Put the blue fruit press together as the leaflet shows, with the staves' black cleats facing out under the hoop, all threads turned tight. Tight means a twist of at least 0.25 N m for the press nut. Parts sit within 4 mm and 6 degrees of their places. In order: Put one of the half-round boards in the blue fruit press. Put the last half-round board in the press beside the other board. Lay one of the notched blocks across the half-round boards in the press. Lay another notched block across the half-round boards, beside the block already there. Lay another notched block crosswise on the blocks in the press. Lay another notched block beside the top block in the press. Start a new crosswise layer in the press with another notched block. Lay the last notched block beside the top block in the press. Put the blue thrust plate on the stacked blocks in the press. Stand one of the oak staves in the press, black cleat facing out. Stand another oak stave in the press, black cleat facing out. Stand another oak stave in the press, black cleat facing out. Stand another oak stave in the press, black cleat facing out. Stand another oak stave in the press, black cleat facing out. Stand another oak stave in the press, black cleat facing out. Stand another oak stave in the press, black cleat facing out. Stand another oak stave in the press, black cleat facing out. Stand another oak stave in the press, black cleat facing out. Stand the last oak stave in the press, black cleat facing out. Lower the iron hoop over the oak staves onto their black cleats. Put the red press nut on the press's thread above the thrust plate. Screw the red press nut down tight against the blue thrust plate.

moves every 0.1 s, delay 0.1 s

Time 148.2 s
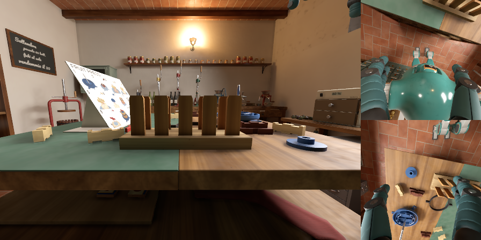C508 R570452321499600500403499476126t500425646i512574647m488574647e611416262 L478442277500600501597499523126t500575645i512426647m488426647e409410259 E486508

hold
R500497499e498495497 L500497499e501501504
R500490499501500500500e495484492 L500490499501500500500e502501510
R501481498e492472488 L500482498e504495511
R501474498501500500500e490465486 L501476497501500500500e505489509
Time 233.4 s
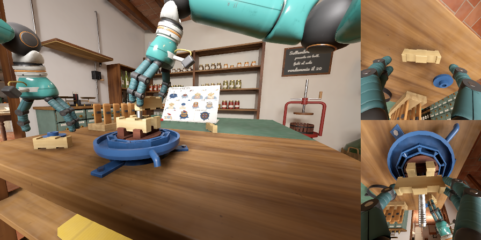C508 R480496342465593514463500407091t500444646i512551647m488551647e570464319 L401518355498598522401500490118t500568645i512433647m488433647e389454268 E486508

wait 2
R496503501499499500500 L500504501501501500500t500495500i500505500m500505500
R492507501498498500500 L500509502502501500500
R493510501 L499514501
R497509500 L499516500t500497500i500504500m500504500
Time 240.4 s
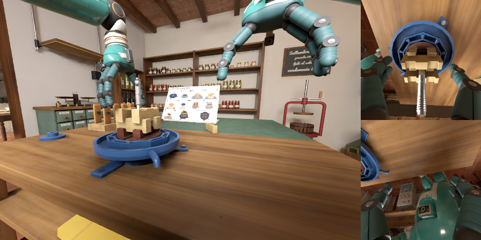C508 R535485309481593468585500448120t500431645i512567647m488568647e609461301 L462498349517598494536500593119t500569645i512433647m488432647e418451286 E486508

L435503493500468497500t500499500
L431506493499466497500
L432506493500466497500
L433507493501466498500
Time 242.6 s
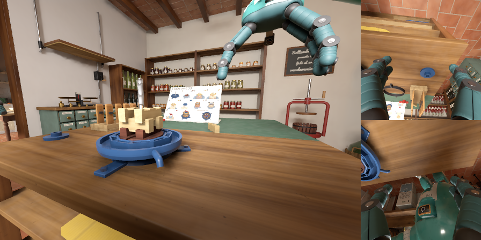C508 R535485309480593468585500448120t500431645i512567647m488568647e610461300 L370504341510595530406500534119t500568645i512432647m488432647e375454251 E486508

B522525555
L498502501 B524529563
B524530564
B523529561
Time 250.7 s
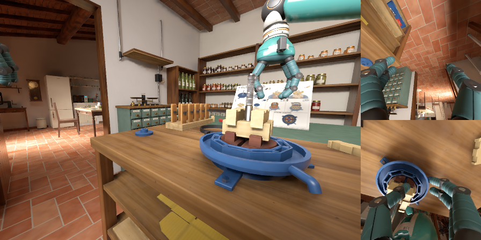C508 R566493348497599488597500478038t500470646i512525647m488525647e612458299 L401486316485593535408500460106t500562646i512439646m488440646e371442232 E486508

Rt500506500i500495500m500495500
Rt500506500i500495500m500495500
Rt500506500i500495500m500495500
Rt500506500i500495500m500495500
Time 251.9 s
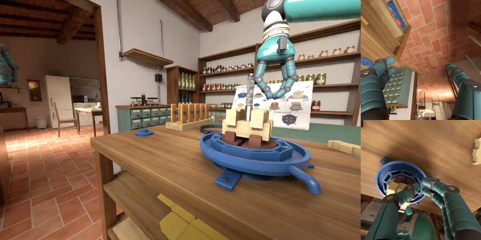C508 R566493348497599488597501478000t500491646i512509647m488508647e612458299 L401486316484593535408500460106t500562646i512439646m488440646e371442232 E486508

R501482500t500478500i500521500m500521500e497488500 Le500500500
R514484499499499500500t500474500i500526500m500526500e503484493
R532493498497497500500e510486487
R547512498496495500500
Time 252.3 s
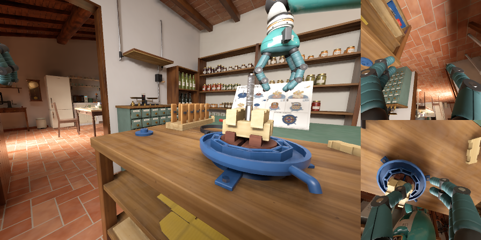C508 R570487348497599487598500479045t500468646i512530647m488530647e612454298 L401486316485593535408500460106t500562646i512439646m488440646e371442232 E486508

R555528498496494500500
R558538497496493499500
R559539496496493499500
R557539496496494499500
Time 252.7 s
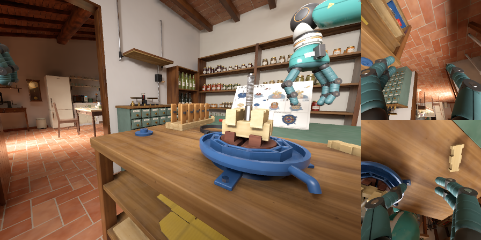C508 R597501346499598480599499489059t500462646i512538647m488537647e621455288 L401486316485593535408500460106t500562646i512439646m488440646e371442232 E486508

R556538497496494499500
R550534497497494499500
R542529497497495499500
R530520498498496499500
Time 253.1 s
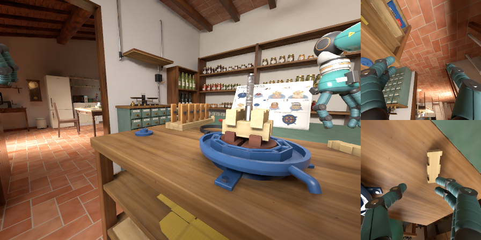C508 R618516345501597475600498497059t500461646i512538647m488537647e624459285 L401486316485593535408500460106t500562646i512439646m488440646e371442232 E486508

R519513499
R510507500500499499500
hold
R500500500
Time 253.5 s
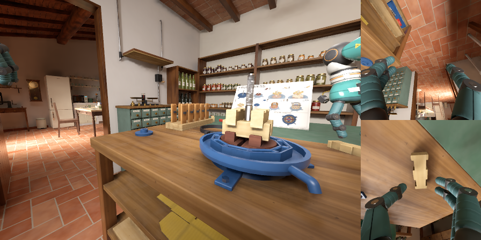C508 R624520345503597474600497500059t500461646i512538647m488537647e624460285 L401486316484593535408500460106t500562646i512439646m488440646e371442232 E486508

R500500500500500500500
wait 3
R500502502500500501500
R501504503499501502500
R501505503
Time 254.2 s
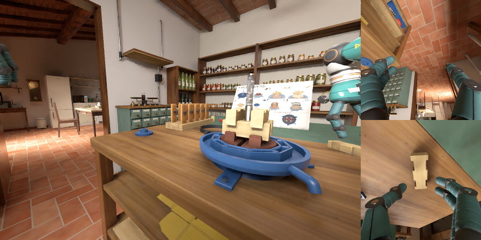C508 R624521345502597474600498500059t500461646i512538647m488537647e624460286 L401486316484593535408500460106t500562646i512439646m488440646e371442232 E486508

R500506503500501502500
R500511502
R500516501
R500517500
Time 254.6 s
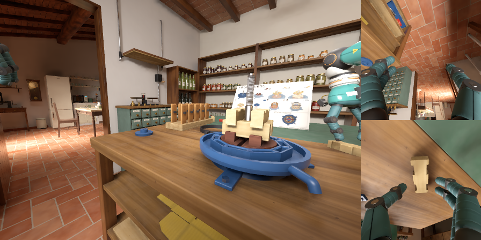C508 R624524346499596474600500498059t500461646i512538647m488537647e623462287 L401486316484593535408500460106t500562646i512439646m488440646e371442232 E486508

R500515500
R500510500
R500506500
R500503500
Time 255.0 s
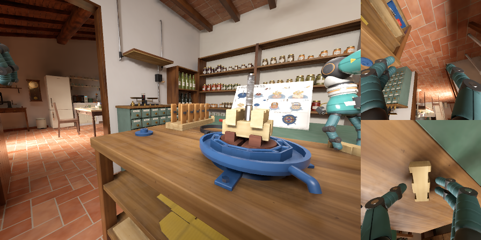C508 R624530346499596474600500498059t500461646i512538647m488537647e623464288 L401486316484593535408500460106t500562646i512439646m488440646e371442232 E486508

R500502500
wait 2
Rt500505500i500495500m500495500
hold
Rt500505500m500495500
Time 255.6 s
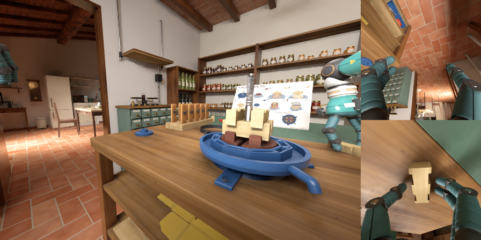C508 R624531346499597474600500498058t500462646i512538647m488537647e623464288 L401486316484593535408500460106t500562646i512439646m488440646e371442232 E486508

Rt500506500i500495500m500495500
Rt500506500i500495500m500495500
Rt500506500i500495500m500495500
Rt500506500i500495500m500495500
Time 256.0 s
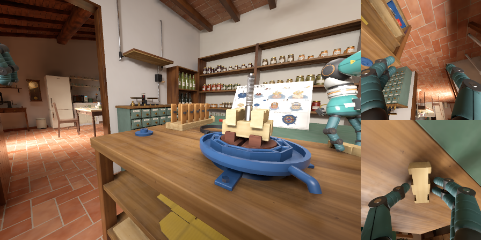C508 R624531346500597474600500498044t500470646i512533647m488530647e623464288 L401486316484593535408500460106t500562646i512439646m488440646e371442232 E486508

Rt500506500i500495500m500494500
Rt500506500i500495500m500494500
Ri500495500m500494500
Rt500501499i500495500m500500499
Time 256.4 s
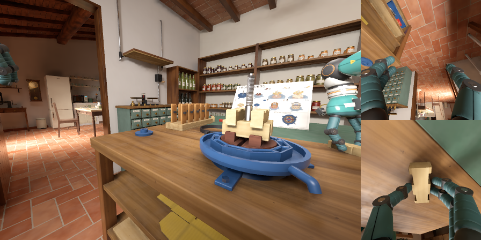C508 R624531346500597474600500498036t500475646i512530647m488526647e623464288 L401486316484593535408500460106t500562646i512439646m488440646e371442232 E486508

Ri500495500m500500499
Ri500495500
Ri500495500
R500501500t500504499i500498499m500497499
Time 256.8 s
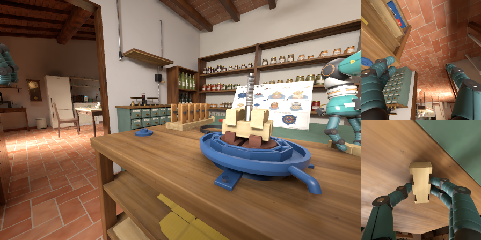C508 R624531346500597474600500498034t500475646i512526647m488526647e623464288 L401486316484593535408500460106t500562646i512439646m488440646e371442232 E486508

Rt500510497i500494498m500493498
Rt500516495i500490497m500489497
Rt500516495i500488497m500488497
Rt500512496i500490498m500490498
Rt500509497i500491498m500491498
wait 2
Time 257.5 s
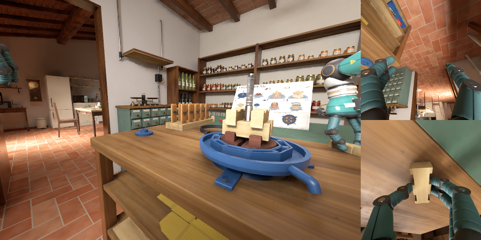C508 R624531346499597474600500498031t500477645i512526646m488525646e623464288 L401486316484593535408500460106t500562646i512439646m488440646e371442232 E486508

R500501500t500510497
R500500500
R499493499t500511497
R495485497500502499500t500510497
R482478490500507497500i500492498
R468474481499512496500
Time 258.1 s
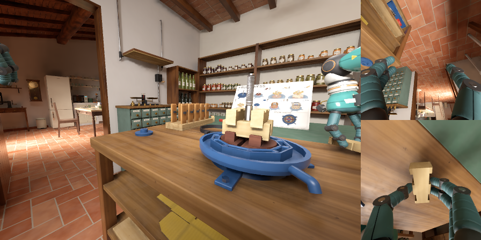C508 R622527345500596474600499496031t500477645i512525646m488525646e623463287 L401486316484593535408500460106t500562646i512439646m488440646e371442232 E486508

R456474474499516495500
R448476470499519493500t500512496i500491498m500490498
R445477469498521493500t500513495i500489497m500489497
R445477469497522494500t500515495i500488497m500488497e499489497
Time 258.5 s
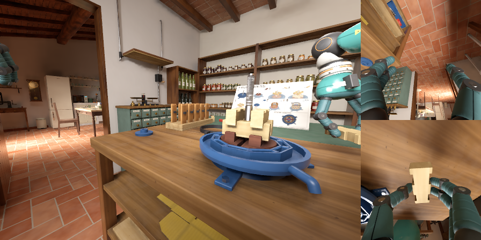C508 R603516333502596472595489471031t500477645i512525646m488525646e627456280 L401486316484593535408500460106t500562646i512439646m488440646e371442232 E486508

R445477469497521494500
R445477470496521494500
R444478470495521494500
R444478471495521495500
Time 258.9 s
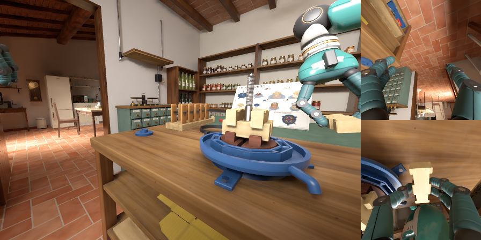C508 R579506320502594467580478444031t500477645i512525646m488525646e626453281 L401486316484593535408500460106t500562646i512439646m488440646e371442232 E486508

R443478473494522496500
R442479475493523496500e480499525
R439480481493523496500
R437482488492523496500
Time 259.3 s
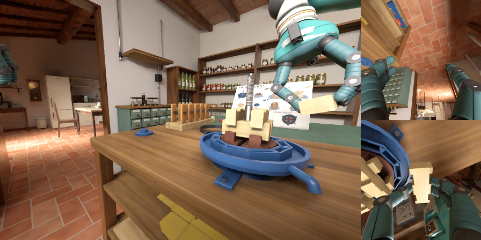C508 R551495307497591458553466422031t500477645i512525646m488525646e616453293 L401486316484593535408499460106t500562646i512439646m488440646e371442232 E486508

R436485498492524497500
R436487507492524498500
R437490515491524498500
R439492520491524499500e459499524
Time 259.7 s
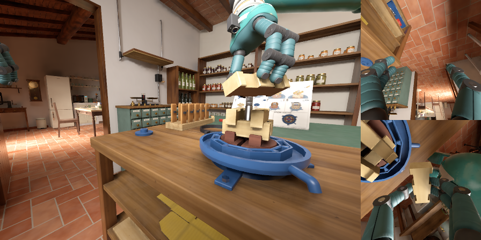C508 R526490308486586451526455414031t500477645i512525646m488525646e604454304 L401486316484593535408500460106t500562646i512439646m488440646e371442232 E486508

R439493523492523500500
R440494525493523501500
R442496525493522501500
R445495523494521502500
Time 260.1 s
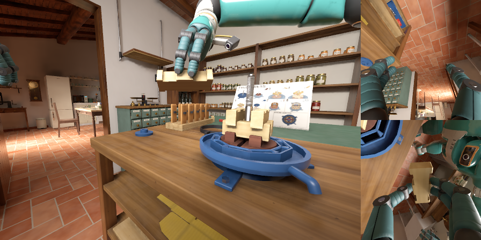C508 R500487318469580448496444417031t500477645i512525646m488525646e585455314 L401487316484593535408500460106t500562646i512439646m488440646e371442232 E486508

R453495520495518502500 L500500500
R463496517496515502500
R474498512497511502500
R483499508498507502500t500512496i500490497m500490497
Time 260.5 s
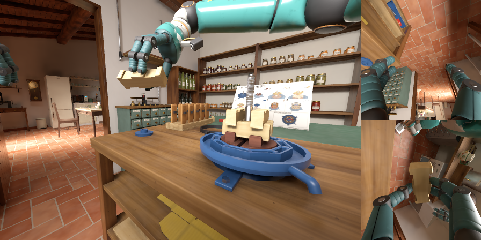C508 R480485326455575451477437426031t500477645i512525646m488525646e571456318 L401487316484593535408500460106t500562646i512439646m488440646e371442232 E486508

R492499504t500510497i500491498m500491498
R497499502500502501500i500492498
hold
Rt500510497
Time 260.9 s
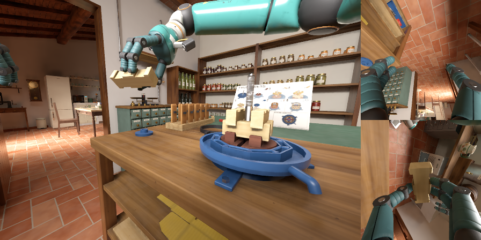C508 R476484327451573452475436428031t500477645i512525646m488525646e568456318 L401487316484593535408500460106t500562646i512439646m488440646e371442232 E486508

hold
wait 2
R506500502503500497500 L505498500498508499500t500506500i500493500m500493500
R513500506507500492500 L510497500496518498500
R522498511513499486500 L518495500492530498500i500495500
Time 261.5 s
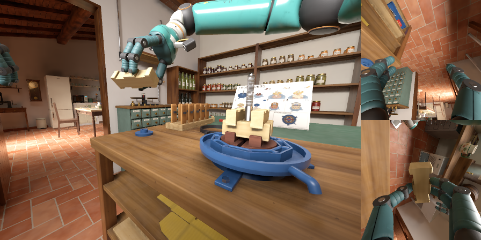C508 R478484328452575453474437427031t500477645i512525646m488525646e569455318 L402486316486593534407500464108t500563646i512438647m488438646e371442232 E486508

R530498515518499482500 L524493500489540498500
R535498517521500479500t500511497 L528492501488547500500
R536499518522500478500t500512496i500490498m500490498 L531492501487550502500
R531499515519500481500t500514495i500489497m500489497 L532491501487551505500e519494536
